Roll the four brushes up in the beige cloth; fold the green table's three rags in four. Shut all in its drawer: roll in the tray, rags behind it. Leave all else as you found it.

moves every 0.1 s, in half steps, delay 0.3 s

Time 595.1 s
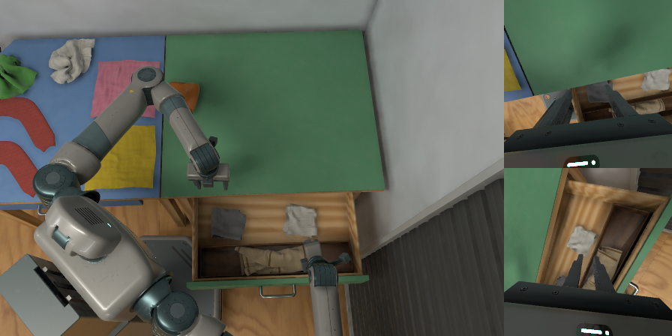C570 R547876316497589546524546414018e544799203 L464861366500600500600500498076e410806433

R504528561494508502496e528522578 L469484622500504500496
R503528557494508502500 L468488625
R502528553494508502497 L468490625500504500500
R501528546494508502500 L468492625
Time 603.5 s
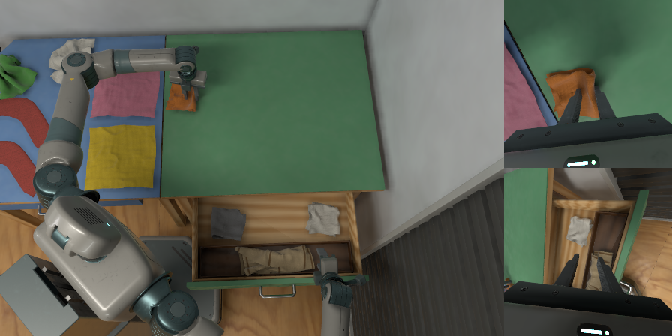C570 R555874299498583556507556417045e533792186 L439883460496600501599504486027e358808442

R469512425515502503500 L486506501
R477510447511502501500 L488506502500500503495
R487506472 L487506500
L488506502500500503494
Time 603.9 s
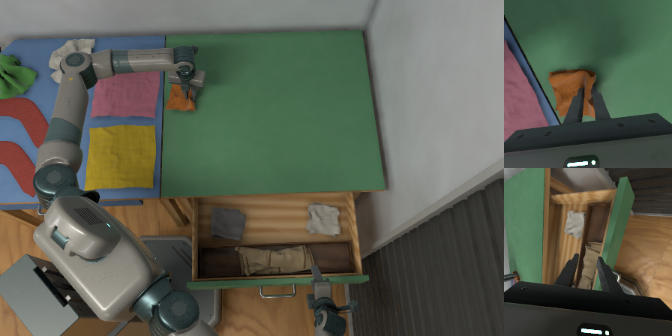C570 R550875287497578562506562422045e522784174 L438883460496600501599504485020e357808442

L486506501
L486506501500500503496
L484506503
L486506501501500504497
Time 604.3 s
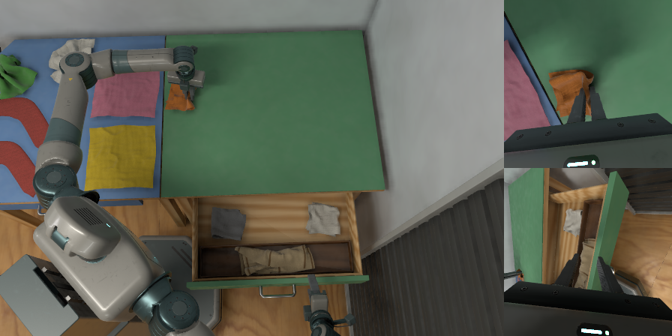C570 R549876283498577564505564424045e520783172 L437883460495600501599505485011e357808442

L486506501
hold
hold
L493506501498500501497
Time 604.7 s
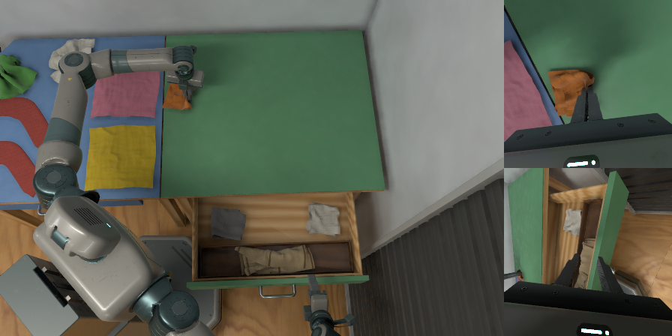C570 R549876283497577564505564424045e520783172 L436883460494600501599506485003e356808442

hold
hold
hold
hold
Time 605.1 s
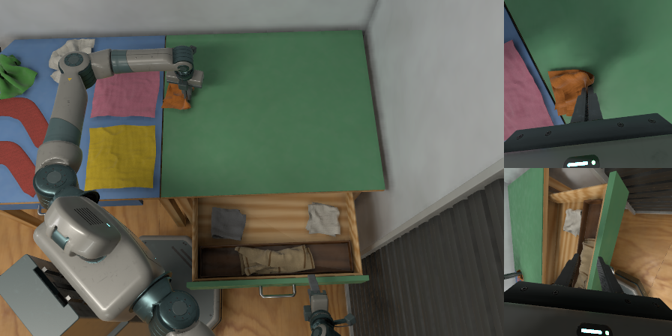C570 R549876283497577564505564424045e520783172 L435883460493600501599507485003e356808442

hold
R496498501
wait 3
L497498500
L499488498502498499500
L504478499500498497500
L509468498
L515460496499500496500
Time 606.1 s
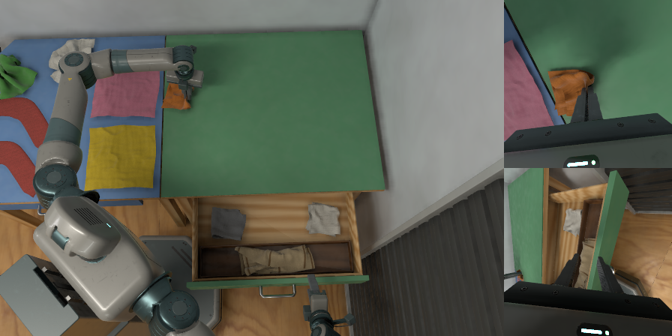C570 R548876283497577564505564424045e520783172 L435882460493600501599507485003e356808442

L519456495
L522452495499502496500
L525450495499500496500
L526448497499500496500e519476505
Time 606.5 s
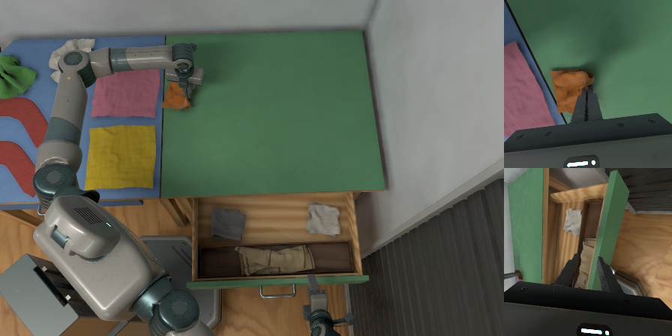C570 R548876283497577564505564423045e520783172 L437877460495600501599505486003e357806443

R497498500 L527446495499500496500
L528444493
L531440490499498496500
L530438486500494497500
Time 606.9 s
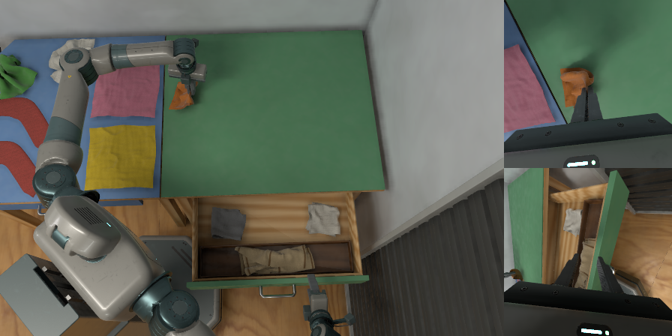C570 R548876283497577564505564423045e520783172 L442868459497600500599503486003e360802443

L530440483500492497500
L531446477
L534452475499494498500
L534462469499494498500
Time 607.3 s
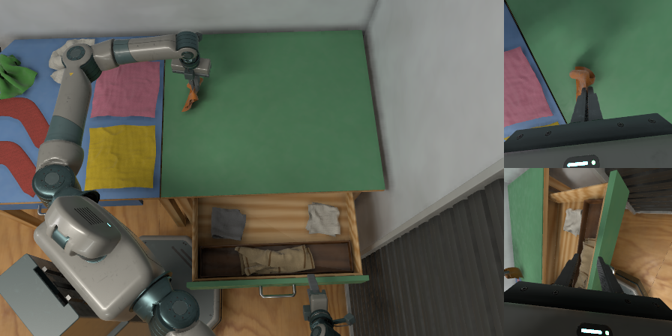C570 R548876283497577564505564423045e519783172 L447860458499600500599501487003e364799444

L533470462499494498500
L536476452500496500500
L537480444500496500500e537490498
L538484433500496500500
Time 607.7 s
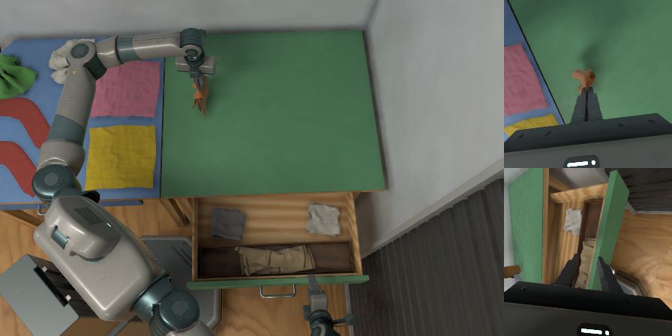C570 R548876283497577564505564423045e519783172 L453852454500600500600500491003e369796444

L536490431500496500500
L526492447
L513496471
hold
